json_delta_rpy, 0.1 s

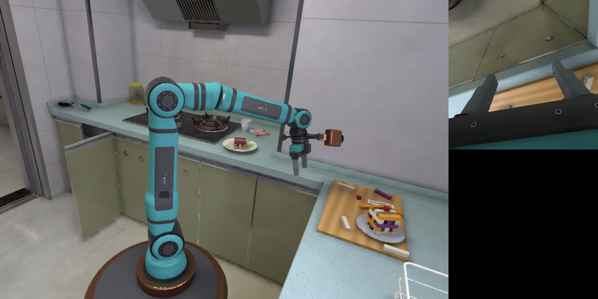R 431 -452 498, -4 -22 -98, 98 -20 1, 83. Base. Camera -697 -561 1030, 85 36 -39, 41 -91 6

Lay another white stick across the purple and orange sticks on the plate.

{"arm": {"position": {"x": -17.9, "y": -22.1, "z": -1.1}, "rotation": {"roll": -0.6, "pitch": 0.0, "yaw": 2.9}}}
